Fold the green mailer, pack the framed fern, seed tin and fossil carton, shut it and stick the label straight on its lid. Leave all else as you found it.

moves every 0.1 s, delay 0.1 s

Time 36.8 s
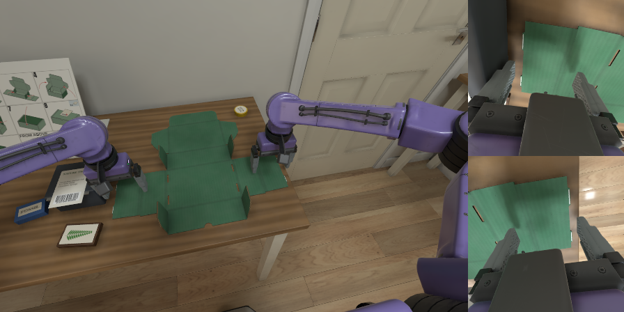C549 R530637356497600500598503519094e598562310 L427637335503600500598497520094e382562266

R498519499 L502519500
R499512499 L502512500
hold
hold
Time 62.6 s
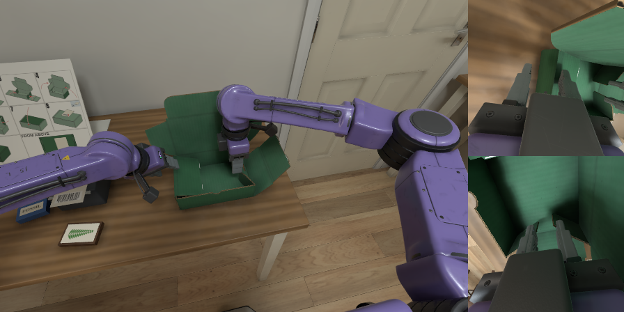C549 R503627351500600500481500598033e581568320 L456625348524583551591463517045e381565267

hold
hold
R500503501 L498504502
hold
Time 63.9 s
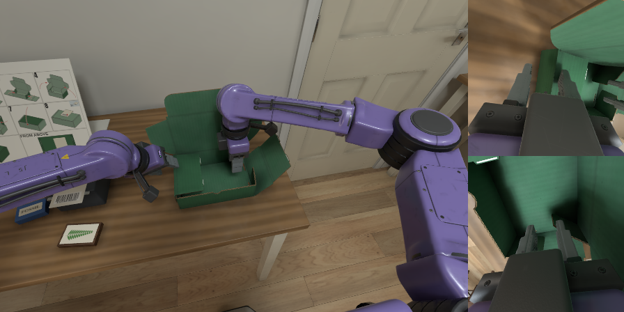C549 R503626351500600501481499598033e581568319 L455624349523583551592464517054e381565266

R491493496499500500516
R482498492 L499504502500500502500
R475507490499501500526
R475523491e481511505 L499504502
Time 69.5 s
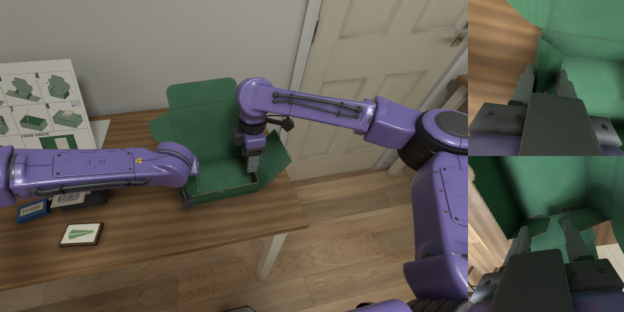C549 R513625353500600498482502598053e588567317 L465630351489581557598501518036e401558285

hold
L500504502499500502490
hold
hold
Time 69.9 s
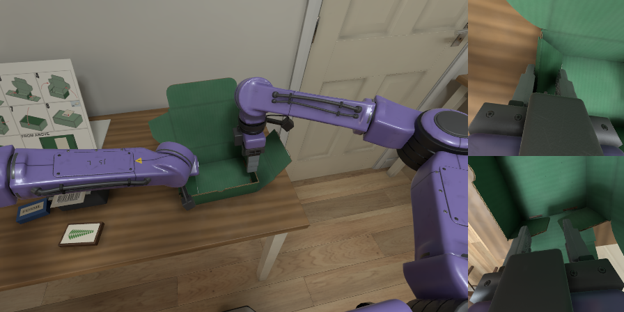C549 R513625353501600498482502598053e588567317 L465630351489581557598501518035e401557285

hold
hold
L501504503498499501490
hold
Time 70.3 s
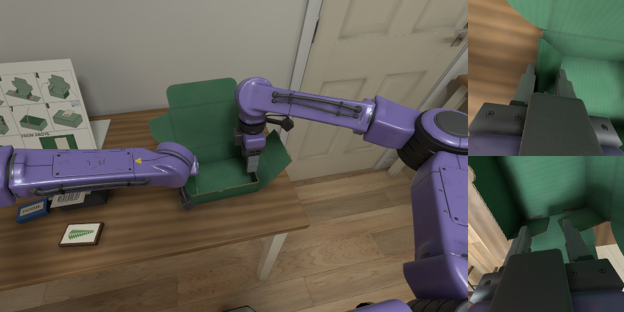C549 R513625353501600498482502598053e588567317 L465630351489581557598501517033e401557285

hold
hold
R502517503 L502504503499500502500
hold
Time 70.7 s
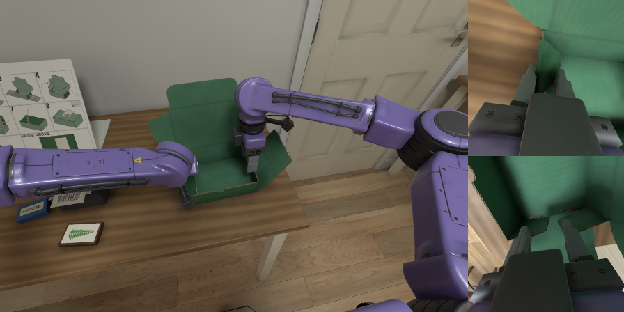C549 R513625353501600498482502598053e588567317 L465630351489582557598501518032e401557285

L502504503499500502490
hold
hold
hold
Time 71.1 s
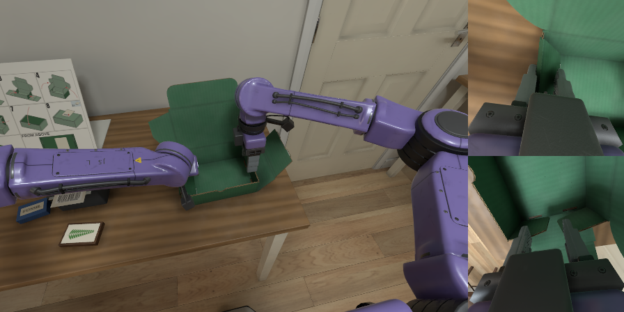C549 R514625353501600498483502598052e589567317 L465630351488582557598502517030e401557285

hold
hold
L503504503499499501490
hold
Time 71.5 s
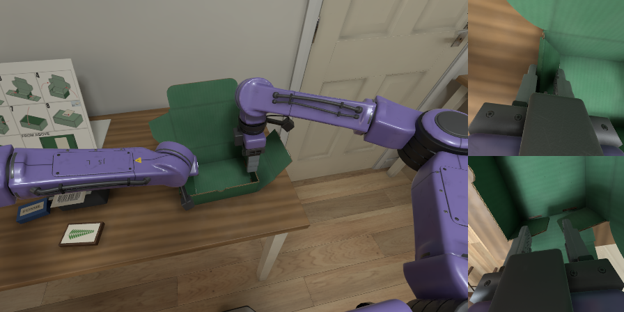C549 R514625353501600498483502598052e589567317 L465630351488582557598502517029e401557285

hold
hold
hold
hold
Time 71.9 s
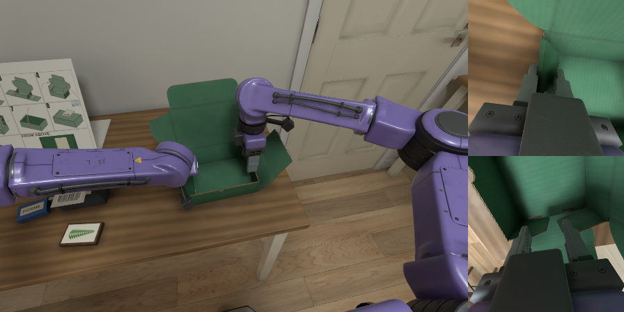C549 R514625353501600498483502598052e589567317 L465630351488582557598502518028e402557285

hold
L505504503499500501490
R502516502
hold
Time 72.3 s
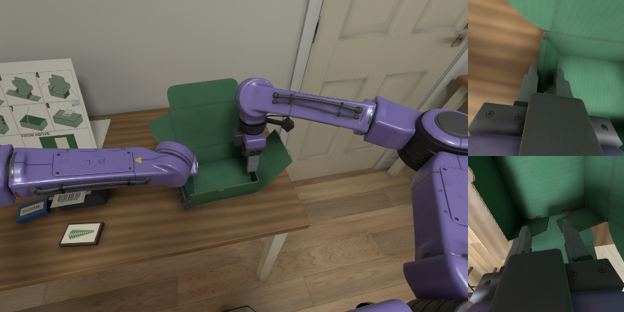C549 R514625353501600499483501598051e589567317 L465630351488582556598502517026e402557284

L501504503
L500504502500499501490
hold
L500504502500499501490
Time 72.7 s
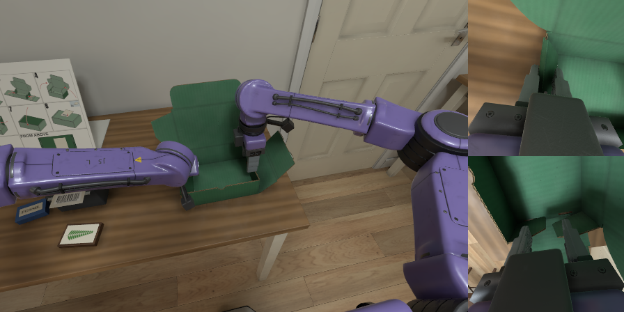C549 R514626353500600499482501598050e589567316 L465630351489582556599502517024e401557284

L500504502500498501490
L500504502500498502490
hold
R500511499
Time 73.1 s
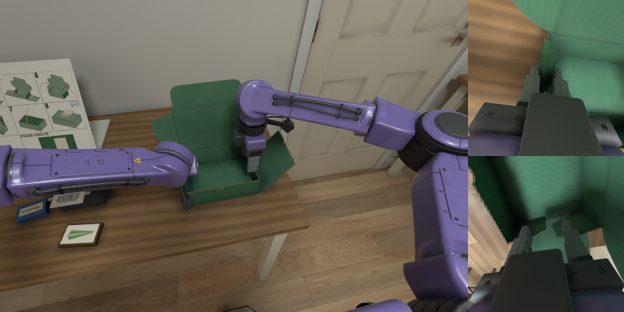C549 R514626353500600499482501598050e589567316 L465630350489582557599501517022e401557284

hold
hold
hold
L501504502499499501500
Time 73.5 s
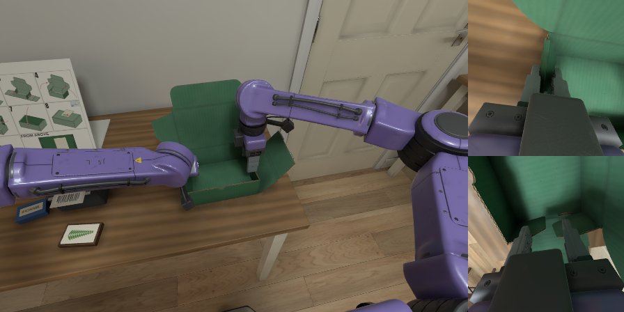C549 R514626353500600499482501598050e589567316 L465630350488582557598502517021e401557284

L501504502499499501490
hold
hold
R500504499500501501505 L502503502500499501500
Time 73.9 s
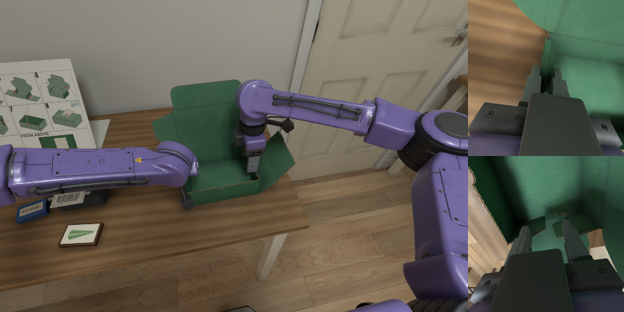C549 R514626353500600499482501598050e589567316 L465630350489582556598502517019e401557284

R500497499500500501520 L502503503
R500490501 L502503503
R500486504501498501510e501495499 L499503502
R501487508501496501500e500499500
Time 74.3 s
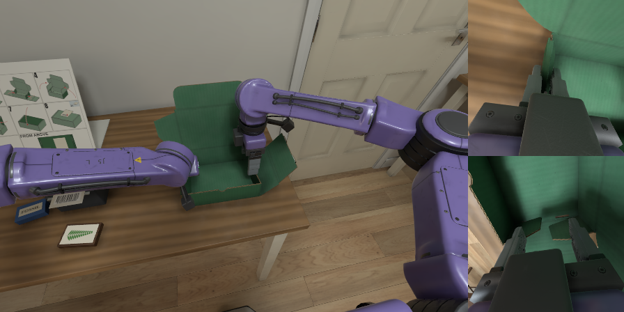C549 R513624353500600499482501598080e588566316 L465630350489582556599501517017e401557284

R502491510501495500500 L498503501500499502490
R503496508
L498502502500499501494
R501500502500499500500
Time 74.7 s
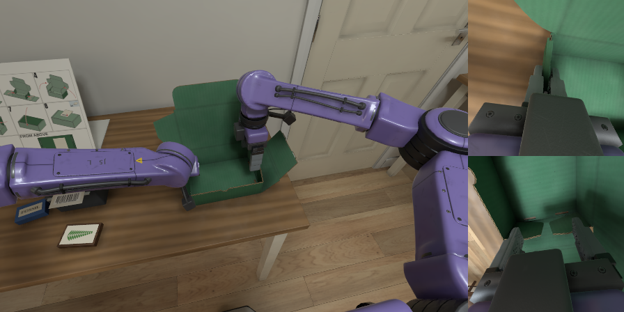C549 R514621355500600500478500597080e588566316 L465630350488582556598502517013e401557284

hold
L498502501500499501504
hold
hold
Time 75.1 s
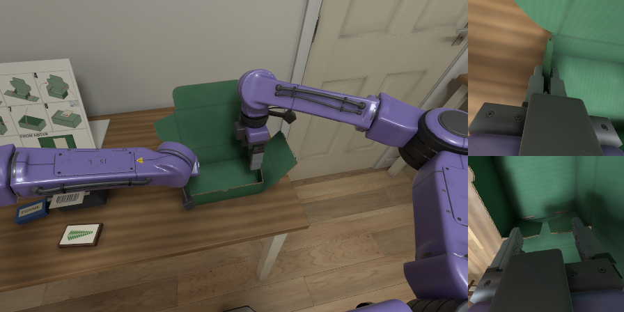C549 R514621355500600500477500597080e588566316 L465630350488582556598502518013e401557284

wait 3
R500501501
hold
hold
R500501500
R500501500
hold
hold
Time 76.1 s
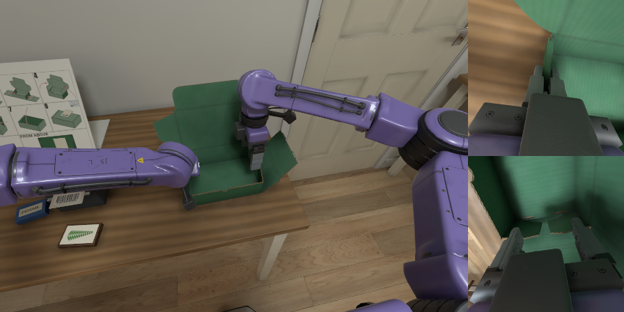C549 R514622355500600500477500597080e588566316 L465631350488582556598502518013e402557284

L498502502500500500507
hold
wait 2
L498502502500500501507
hold
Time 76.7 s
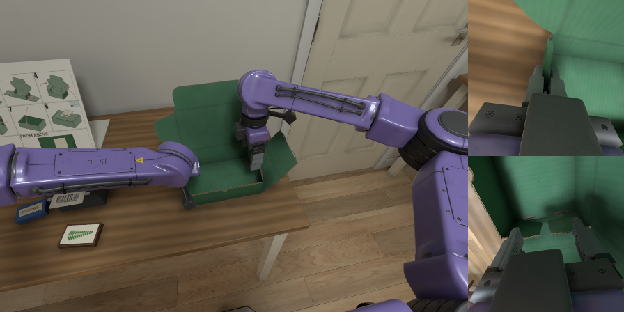C549 R514622355500600500477500597080e588566316 L465631350488582556598502517013e401557284

hold
R504501500500501500496
R509502500500501500491
R513505499499502500500
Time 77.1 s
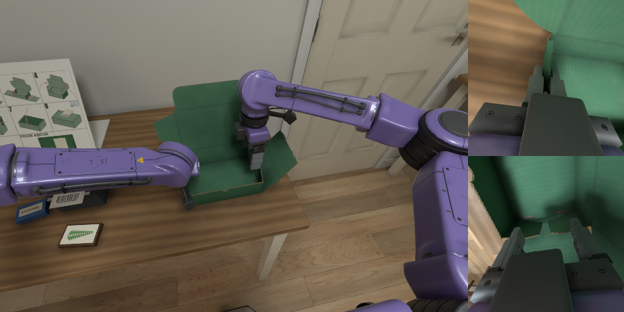C549 R515622355500600500478500597071e589566315 L465631350488582556598503517013e402557284

R515508499499502500500
R512511499
R507512500
R503511500
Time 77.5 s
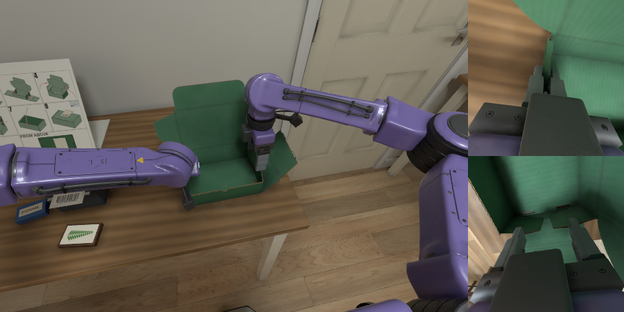C549 R519624355500600499479501598071e592567314 L465631350488582556598503517013e401557284

R500509500500500500492
R499509500
R498509500499500499491
R497510500
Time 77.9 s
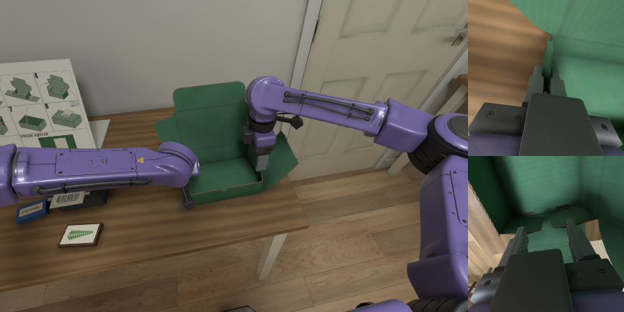C549 R519625355500600500479500598056e592568314 L465631351488582556598503517013e402557284

R496509500499500499494 L498502502500499500500
R495510500500500500500
R496509500
hold
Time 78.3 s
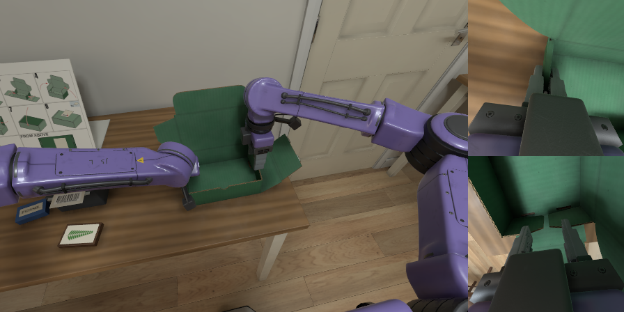C549 R518626355500600500480500598049e591568315 L465631351488582556598502518013e402557284

hold
hold
hold
L498504502500499500510
L497506503500498499503
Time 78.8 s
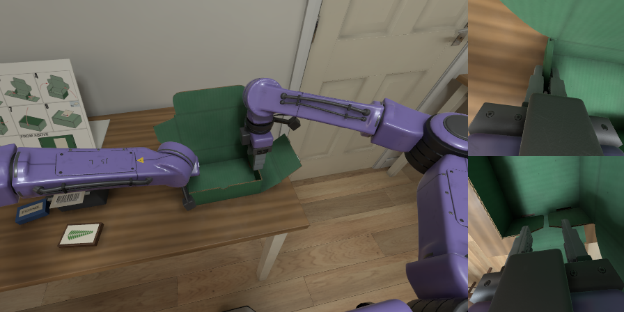C549 R518626355500600500480500598049e591568315 L465631351488582556598502518013e402557285

L496511503500498501500
L496514503499498504500
L496517502499499506500
L497517502498500507500
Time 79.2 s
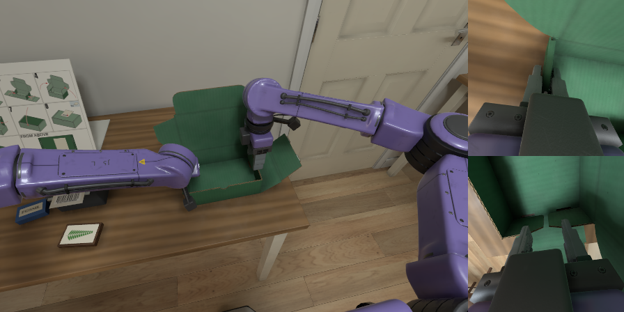C549 R518626355500600500480500598049e591568315 L465633351486582556598504520017e403558286

L497512502499500505500
hold
hold
L498502501500500501492
